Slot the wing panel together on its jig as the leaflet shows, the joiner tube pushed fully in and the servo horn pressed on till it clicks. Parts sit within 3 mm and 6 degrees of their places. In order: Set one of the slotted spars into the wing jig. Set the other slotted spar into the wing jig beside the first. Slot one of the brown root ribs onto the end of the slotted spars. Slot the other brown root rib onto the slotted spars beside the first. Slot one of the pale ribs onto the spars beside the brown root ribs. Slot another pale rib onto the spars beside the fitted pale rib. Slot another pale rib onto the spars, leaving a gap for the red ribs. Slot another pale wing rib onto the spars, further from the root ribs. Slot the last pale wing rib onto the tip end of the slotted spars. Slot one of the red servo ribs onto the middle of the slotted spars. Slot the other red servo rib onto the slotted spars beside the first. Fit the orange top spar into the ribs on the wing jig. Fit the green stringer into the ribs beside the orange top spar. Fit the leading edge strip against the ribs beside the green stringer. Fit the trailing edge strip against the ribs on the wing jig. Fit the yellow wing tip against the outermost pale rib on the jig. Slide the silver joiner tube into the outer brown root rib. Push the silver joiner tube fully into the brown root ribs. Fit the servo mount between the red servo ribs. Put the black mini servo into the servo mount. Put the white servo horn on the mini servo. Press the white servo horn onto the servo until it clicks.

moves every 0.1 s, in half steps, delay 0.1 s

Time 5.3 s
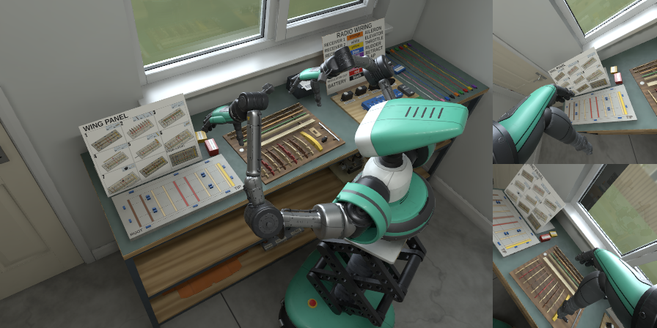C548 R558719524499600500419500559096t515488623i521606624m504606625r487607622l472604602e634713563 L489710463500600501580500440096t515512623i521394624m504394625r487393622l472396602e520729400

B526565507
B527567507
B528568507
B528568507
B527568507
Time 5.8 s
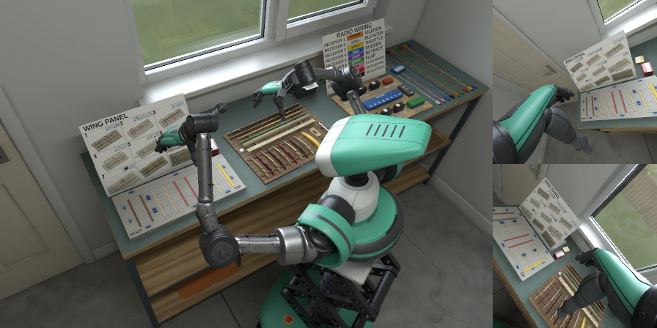C548 R520719500500600500418500557096t515488623i521606624m504606625r487607622l472604602e593713539 L453711437500600501582500442096t515512623i521394624m504394625r487393622l472396602e484729373

B527567506
B526564506
B525561506
B523557506
B521553505
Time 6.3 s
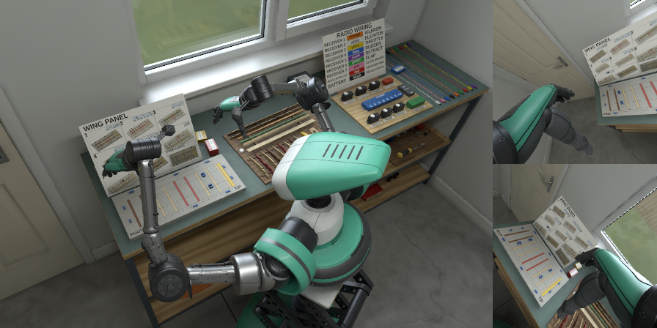C548 R491719480500600500417500555096t515488623i521606624m504606625r487607622l472604602e566713523 L425711416500600501583500444096t515512623i521394624m504394625r487393622l472396602e460729355

B519547505
B517542504
B515535504
B512528503
B508521502
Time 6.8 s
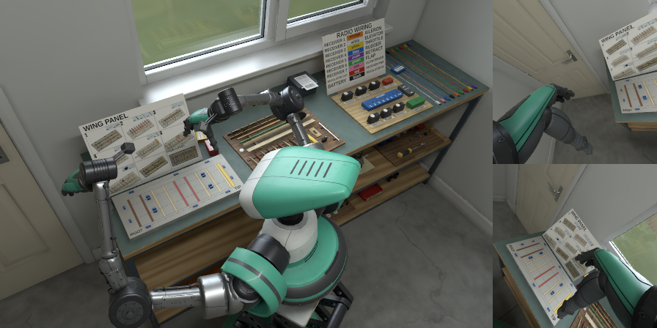C548 R469719465500600500416500554096t515488623i521606624m504606625r487607622l472604602e543713508 L405711400501600501584500445096t515512623i521394624m504394625r487393622l472396602e439729338

B505514501
hold
hold
hold
hold
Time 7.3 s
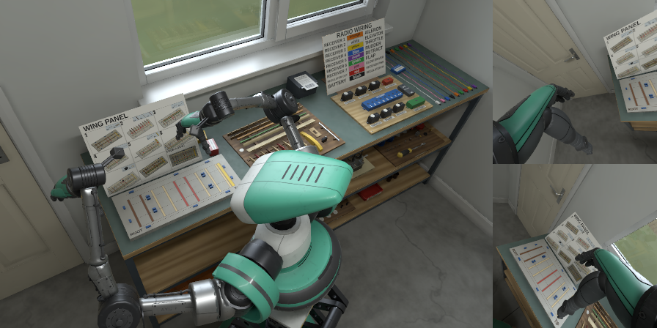C548 R466719462500600500416500554096t515488623i521606624m504606625r487607622l472604602e537713504 L401711397500600501584500446096t515512623i521394624m504394625r487393622l472396602e434729334

hold
hold
hold
hold
hold
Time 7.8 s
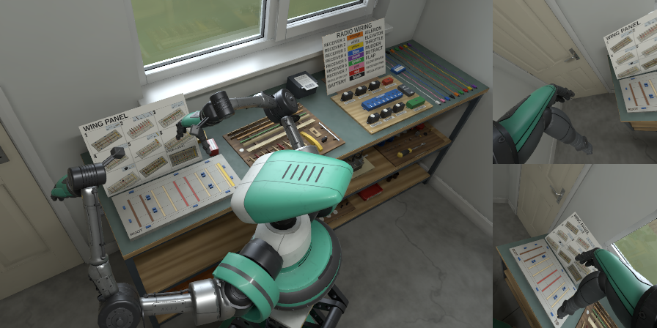C548 R466719462500600500416500554096t515488623i521606624m504606625r487607622l472604602e537713504 L401711397500600501584500446096t515512623i521394624m504394625r487393622l472396602e434729334

E493501
E471506
E438513
E405520
E383524
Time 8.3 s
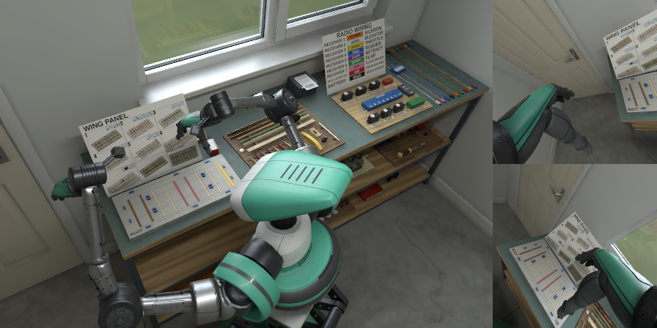C548 R466719462500600500416500554096t515488623i521606624m504606625r487607622l472604602e537713505 L401711397500600501584500446096t515512623i521394624m504394625r487393622l472396602e434729334

E377525
E391522
E421516
hold
hold
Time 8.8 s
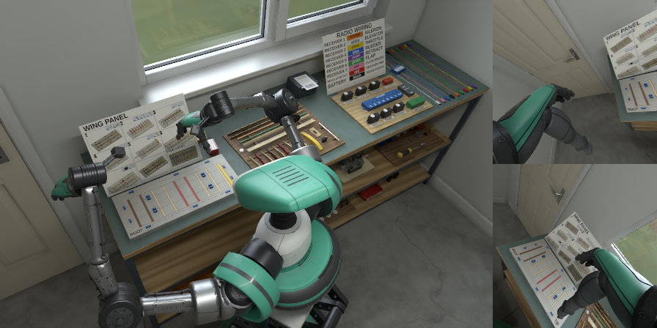C548 R466719462500600500416500554096t515488623i521606624m504606625r487607622l472604602e537713505 L401711397500600501584500446096t515512623i521394624m504394625r487393622l472396602e434729334

hold
hold
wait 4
Ri501500500r500492501l500499501
Ri502500500m501500500r500462496l502480507
Rm502500500r502437471l505448498
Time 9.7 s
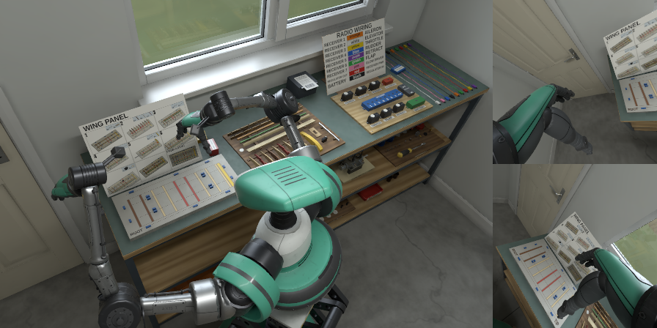C548 R466719462500600500416500554096t515488623i522605624m504606625r487602622l472603603e537713505 L401711397500600501584500446096t515512623i521394624m504394625r487393622l472396602e434729334

Ri502500500m502500500r502445450l507437471
Rr502472451l505457452
Rr501495472
Rl500500481
Rr500501497
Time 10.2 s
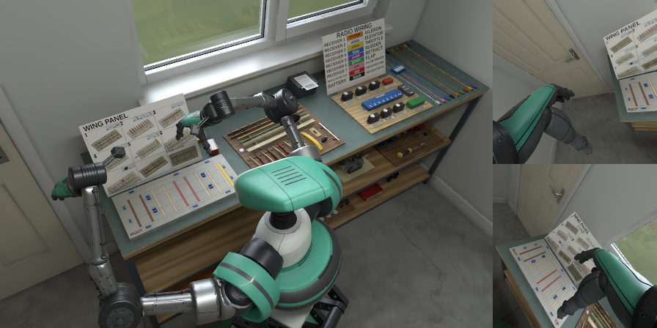C548 R466719462499600500416500554096t515488623i524605624m506606625r490540568l478539562e537713505 L401711397500600501584500446096t515512623i521394624m504394625r487393622l472396602e434729334

Rr500500498
R501502498498500499500l501500499
R501506492492500499500
R500510487485498499500e507504505
R502512484481498500500e511504506
R504514478475500498500e513504507
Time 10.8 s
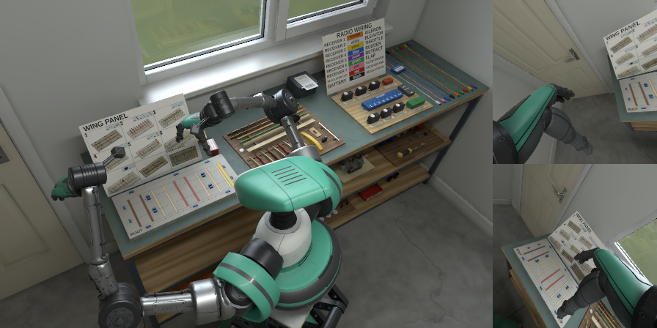C548 R466720461500600494415503553096t515488623i524605624m506606625r490540566l479539560e537713505 L401711397500600501584500446096t515512623i521394624m504394625r487393622l472396602e434729334

R504516470467500497500e512508508
R505516463462500495500e516508510
R508516458455502495500e517510510
R513512452450504493500e517512511
R514504448442508490500e519518513
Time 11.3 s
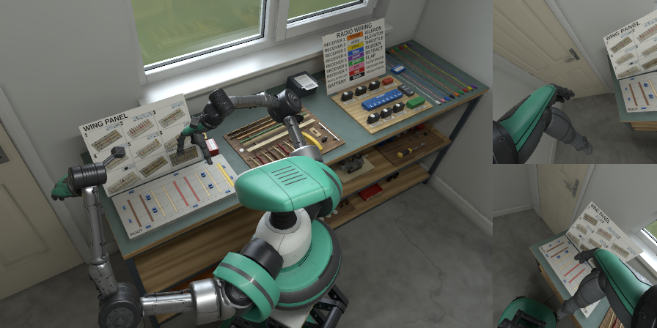C548 R468724450505592461417526549096t515488623i524605624m506606625r490540566l479539560e542716508 L401711397500600501584500446096t515512623i521394624m504394625r487393622l472396602e434729334

R515494446435510485500e521514512
R518484445428514481500e525516513
R519470447423518479500e529520515
R518458451418520473500e533524516
R514442460414524467500e531522513
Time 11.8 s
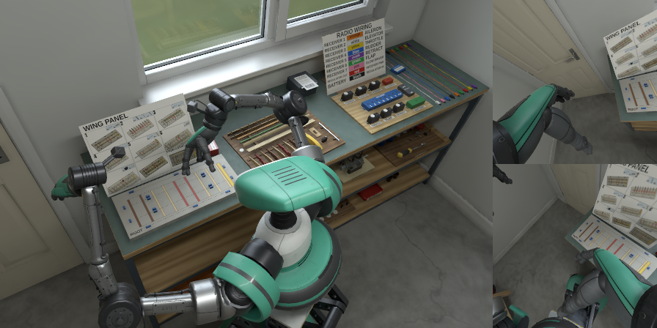C548 R472720435510556418428561533096t515488623i524605624m506606625r490540566l479539560e547719511 L401710397500600501584500446096t515512623i521394624m504394625r487393622l472396602e434729334

R507428475408526461500e532520511
R501418492403528457500e540522512
R493410513401530450500e540526512
R483408536397530444500e539526510
R471412562394530439500e543528509
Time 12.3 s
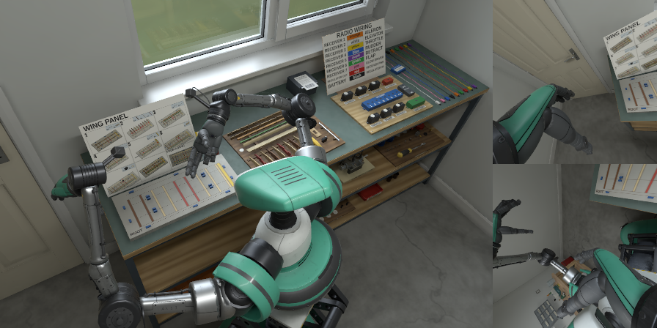C548 R473698430493477403462590481096t515488623i524605624m506606625r490540566l479539560e555725514 L401710397500600501584500446096t515512623i521394624m504394625r487393622l472396602e434729334

R462422588392530434500e543522505
R456438612390526429500e543526505
R452462629386524427500e543528505
R451488642384522427500e546524502 Le499498497
R455516650382520426500e547524500
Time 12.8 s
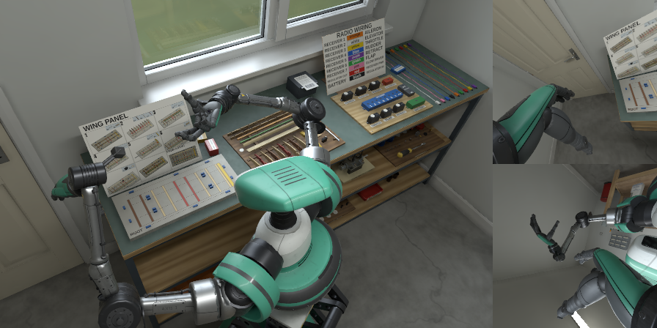C548 R460678456439430463498548412096t515488623i524605624m506606625r490540566l479539560e566731516 L401710397500600501584500446096t515512623i521394624m504394625r487393622l472396602e434729334

R461546652382518426500e543524498
R471572647381514428500e548522496
R482596638380514432500e549520494
R500616632379516433500e548518490
R525636638379524435500e559522485
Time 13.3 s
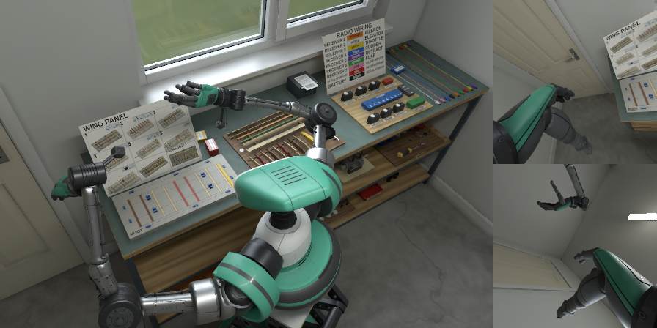C548 R448694496404487526484451414096t515488623i524605624m506606625r490540566l479539560e578736516 L401710397500600501584500446096t515512623i521394624m504394625r487393622l472396602e434728334

R564642661386538440500
R608638679405550445500
R647622678426558452500
R669606656441558458500
R680590626448554460500
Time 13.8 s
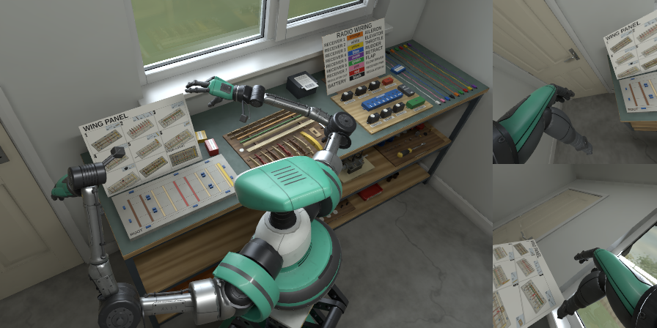C548 R468732538430564532432427494096t515488623i524605624m506606625r490540566l479539560e598742509 L401711397500600501584500446096t515512623i521394624m504394625r487393622l472396602e434729334

R681580594453550464500e571496443
R678566568456548469500e565490443
R670554546460544471500e556484444
R661540530466540475500
R648528519472536477500
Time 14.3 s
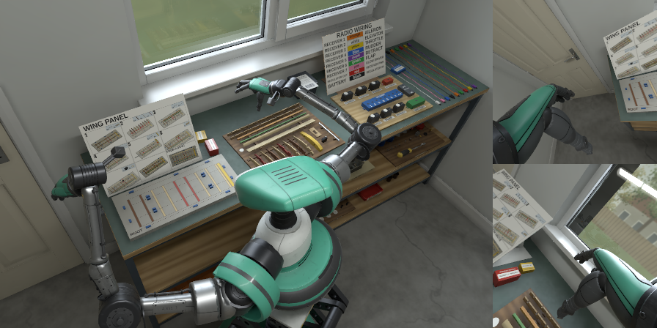C548 R514754562467592521424461552096t515488623i524605624m506606625r490540566l479539560e617741495 L401710397500600501584500446096t515512623i521394624m504394625r487393622l472396602e434728334

R635516514480532480500
R618508508483526481500
R601500502489522483500
R585498501493518485500
R566496500496514488500
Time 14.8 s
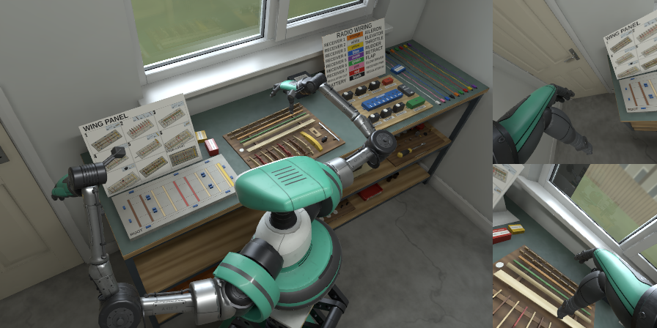C548 R548759566488599509437485576096t515488623i524605624m506606625r490540566l479539560e625738484 L401710397500600501584500446096t515512623i521394624m504394625r487393622l472396602e434729334

R545496499496510492500
R526498499498506495500
R511498500
hold
hold
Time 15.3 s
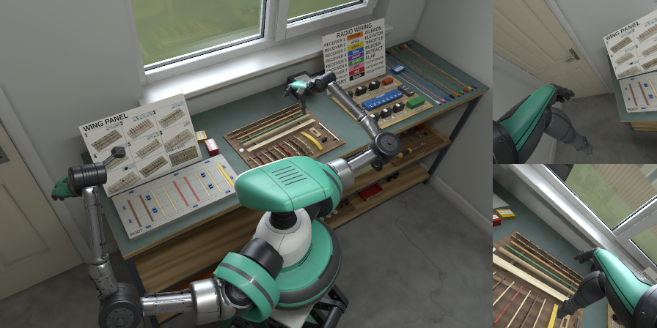C548 R559758566495600507443491581096t515488623i524605624m506606625r490540566l479539560e627736480 L401710397500600501584500446096t515512623i521394624m504394625r487393622l472396602e434729334

hold
R492510512t500504501i500496501m500496500 L508526501503508499500e504516470
R485520524t500508502i500493502r500500499l500501499 L516556502507516498500e510528442
R480526531t500501501i500496501m500498500l500501500 L524584504510524497500e517546423
R480524531t500504500i500495500m500495500 L530598504514530497500
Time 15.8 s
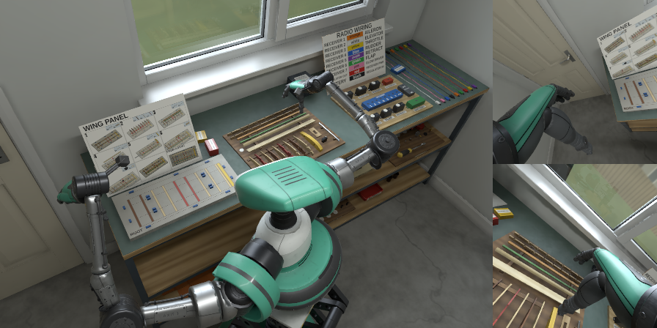C548 R557762570495600507442491581094t515493624i524600626m506603625r490540566l479539559e625736484 L404720398501600504578502438096t515512623i521394624m504394625r487393622l472396602e436734324

R480526531t500505500m500490500 L534608506515534495500
R482526532500502500500t500508500i500494499m500488500 L537610505515534495500
R482526532t500510500i500491500m500489500 L536608506514532497500
R482526532i500493500m500494500 L534608506514532497500
R482524532t500505499i500494500m500495500 L534610506514534497500
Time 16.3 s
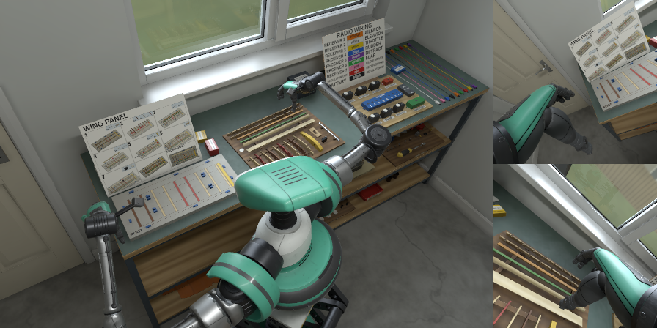C548 R552769578495600507443492582072t515503625i524590625m506589625r490540566l479540560e620737490 L414749400507599515557509418096t515512623i521394624m504394625r487393622l472396602e448745304

R480524531t500509500i500493500m500493500 L534610506514534497500
R480526531t500512500i500490500m500495500 L534610506514532497500
R482526532i500493500m500493500 L534610506515532495500
R482526532t500510500i500495500m500495500 L534610506514532497500
R482526532t500504500i500493500m500493500 L532610505514532497500
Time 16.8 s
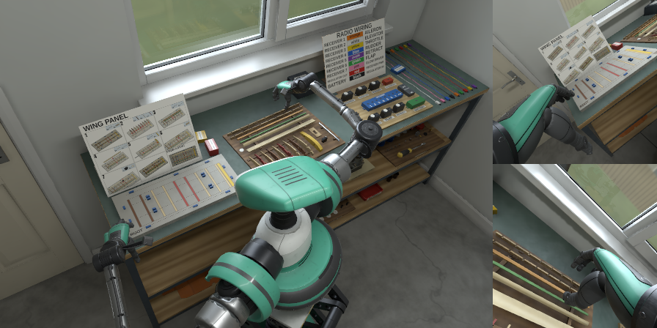C548 R547775585495600507443492582051t515515624i524580625m506581625r490540566l479540560e616738496 L422774402515596523533517407096t515512623i521394624m504394625r487393622l472396602e457743294

R480524531t500508500i500489500m500490500 L530610506511530498500
R480524531t500505499i500496500m500496499l500500499 L526610505510526497500
R480528531t501519496i499492498m500491497r500500498l500500498 L520604505507518498500
R482534532t500501500i500497500m500497500r500500501l500499500 L512592502504510499500
R483548530t500503501i500491500m500492501r500500501 L506566500
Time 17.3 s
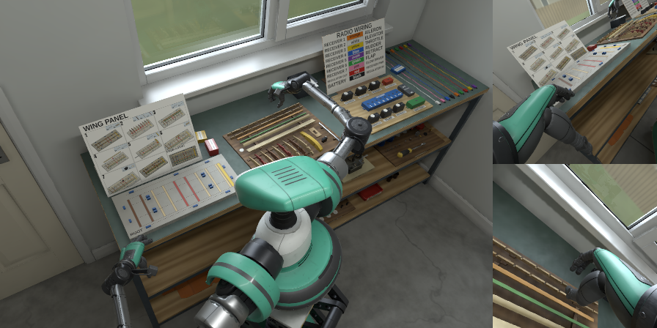C548 R542782594495600507443492582026t516529623i523570624m506570624r490540565l478540558e609740502 L429802404522593528513525404096t515512623i521394624m504394625r487393622l472396602e457747295

R484560528t499504502i500491501m500491502 L503538499500502500500
R491558520t500501500i499500500m501500500 L500516500
R497546509t501515496i499494498m500494497r500500498l501501499 L500504500
R499530502t500502500i500497500m500496500r500501500l501500500
R500516500t500507498i500495499m500495499r500500499
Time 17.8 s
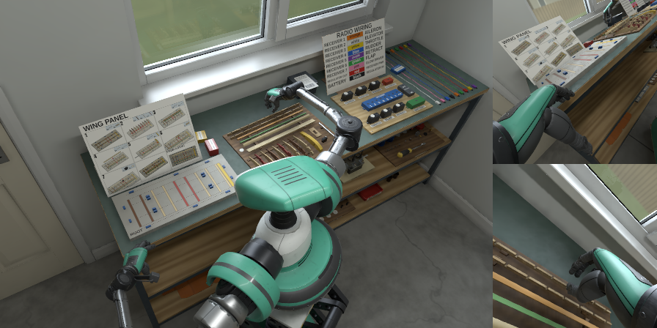C548 R538796599495600507443492582009t516537623i523560624m506561624r490540565l479539559e602742506 L429809404523593528511526404096t515512623i521394624m504394625r487393622l472396602e456751296

R500506500t502516494i499492497m500492497r500500498l500500498
Rt500498500i501501500m500501500r500500501l500500501
Rt501506498i500497499m500496499r500500499l500500499
Rt499490504i501505502m500503503r500500502l500500502
Rt500498501i500501501m500500501l500501500
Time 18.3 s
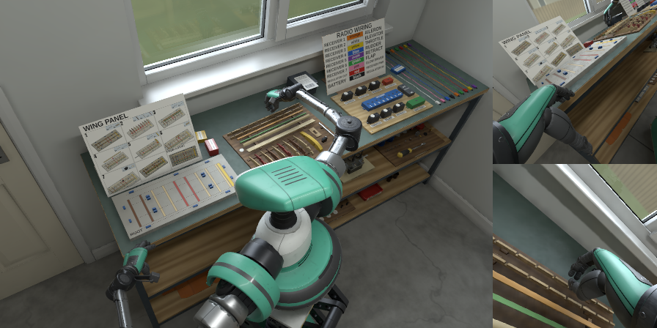C548 R538797599495600507443491582001t516541621i523557624m506557623r490540565l479539559e602743507 L429809404523593528511526404096t515512623i521394624m504394625r487393622l472396602e456751296

Rt501509497i499496499m500496498r500500498l500501498
Rt499499501i500501500m500499500r500500501l501500500
Rt499494502i501501501m500502501r500500501
Rl500500501
Rl500500501
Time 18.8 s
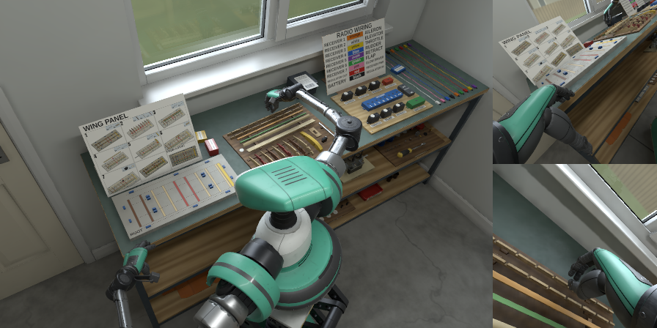C548 R538797599495600507443491582006t515538624i524559625m506558625r490540566l479539559e602743507 L429809404523593528511526404096t515512623i521394624m504394625r487393622l472396602e456751296

R500502500
R494514500497500501500
R487526500495500502500
R490534499
R494536498
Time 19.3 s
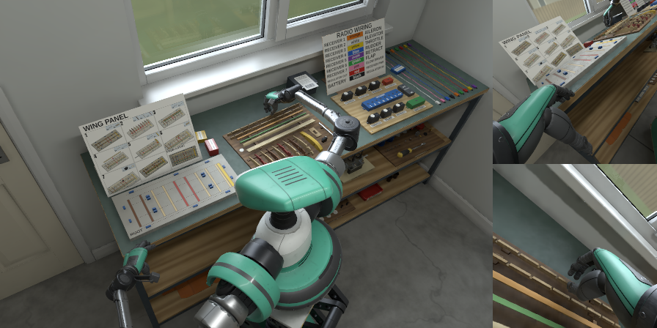C548 R537801599494600505443493582010t515534624i524559625m506559625r490540566l479539560e600743508 L429809404523593528511526404096t515512623i521394624m504394625r487393622l472396602e456751296

R500528500
R500520500t500502500i500497500m500498500
R501510498t500505500i500495500m500496500
Ri500494500m500495500
Rt500504500i500494500m500495500
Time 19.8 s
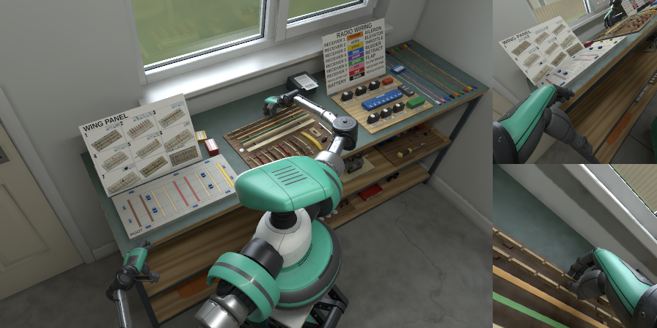C548 R537806598494600505443493582003t515538624i524555626m506556625r490540566l479539560e600744508 L429809404523593528511526404096t515512623i521394624m504394625r487393622l472396602e456751296

R501498498i499498500m500495500
Ri499497499m500499500
Rt501508497i498495498m500498498r500500498l500500499
Rt501514495i498493497m499495497r500500497l501500497
R501496498t502515495i498492497m499494497
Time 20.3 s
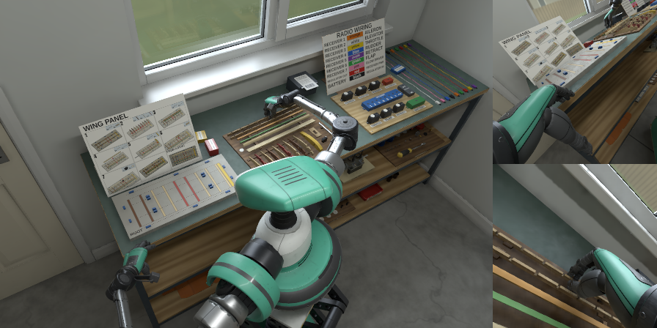C548 R537806598494600505443493582000t515539624i524554626m506554625r490540565l479539559e600744508 L429809404523593528511526404096t515512623i521394624m504394625r487393622l472396602e456751296

R500474500m499493497r500500497
R502452501i498491497r500500497l501500497
R502450501
R501464498r500500497
R498482499t502514495m500494497r500500497l500500498
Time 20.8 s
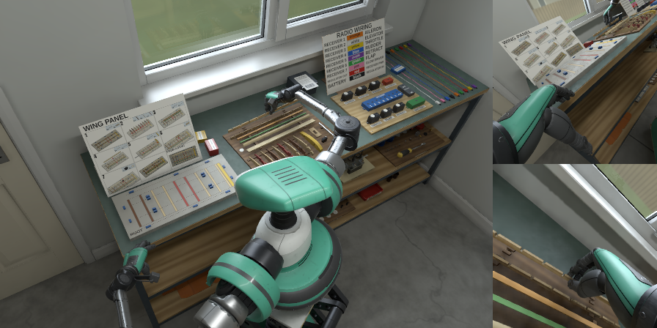C548 R537798598494600505443493582000t515539624i524553626m506554625r490540561l479539555e601743507 L429809404523593528511526404096t515512623i521394624m504394625r487393622l472396602e456751296

hold
hold
Rr500501498l500501498
R502498494
R505494474500502500500
R508490448r499501499l500501499
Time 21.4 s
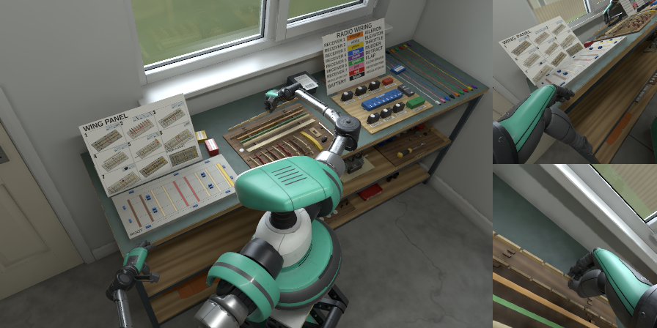C548 R537796597494600505443493582000t515539624i524553626m506554625r491540557l479540552e603742506 L429809404523593528511526404096t515512623i521394624m504394625r487393622l472396602e456751296

R512490419498500499500
R513494398498500499500e563474444
R501496390t501514495i499492497r500502499l500501500e556480444
R482498390497502501500
R459498396496502501500
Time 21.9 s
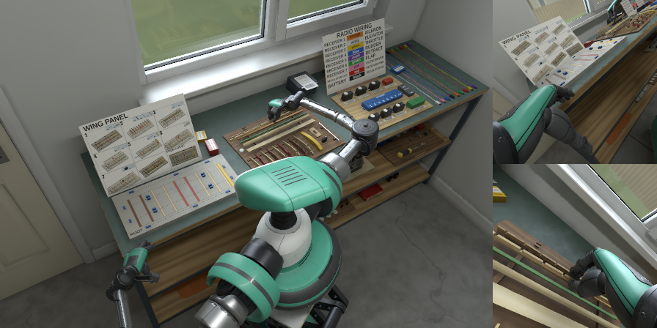C548 R539795574494600505444493583000t515539624i524553626m506554625r490542556l478542551e618736493 L429809404523593528511526404096t515512623i521394624m504394625r487393622l472396602e456751296

R441502404
R427500414
R418500420496500501500
R414500425
R411500428498502499500
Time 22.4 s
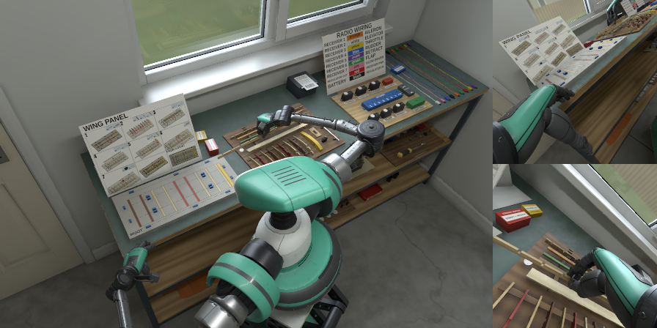C548 R525795552495600503445495584000t515539624i525553626m506554625r490543556l478542551e617735493 L429809404523593528511526404096t515512623i521394624m504394625r487393622l472396602e456751296

R408500431498502499500
R407500433
R407500435497500501500
R407500435
R408500435498502499500
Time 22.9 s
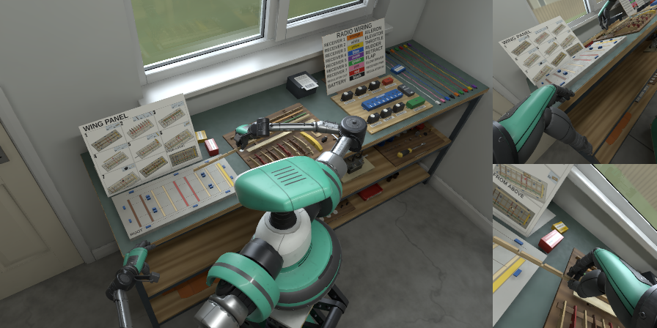C548 R502795533495600502447496584000t515539624i525553626m506554625r490543556l478542551e604741506 L429809404523593528511526404096t515512623i521394624m504394625r487393622l472396602e456751296

R408500435498502499500e401534545
R407500435
R407498433
R409502434498502499500
R409500434
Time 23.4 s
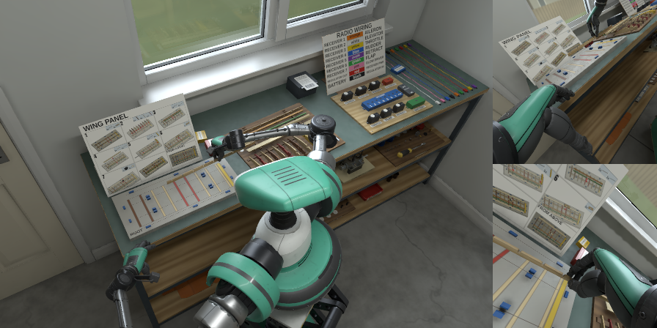C548 R476795513495600501447497585000t515539624i525553626m506554625r490543556l478542551e571752517 L429809404523593528511526404096t515512623i521394624m504394625r487393622l472396602e456751296

R409500434
R409500434498500499500e386514491
R410500436e391508484
R417500441499502502500e402506478
R440506455t502514495
